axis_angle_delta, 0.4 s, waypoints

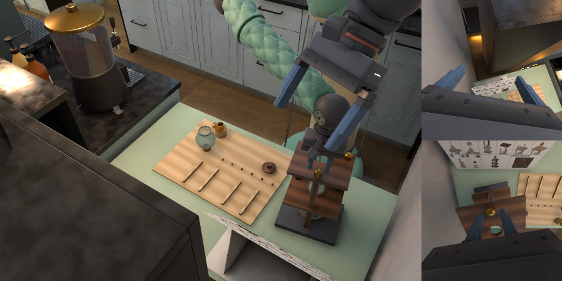R 844 250 344, 0 0 -100, 26 -97 0, 36. L 1131 298 773, 56 -20 -81, -40 -91 -6, 110. Camera 1534 449 1164, -53 -46 -72, -60 80 -7

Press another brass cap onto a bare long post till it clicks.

right position: 0.1 0.0 0.0; gripper: 0.0
left position: 0.0 0.0 0.0; rotation: 0.99 0.11 -0.08 0.1
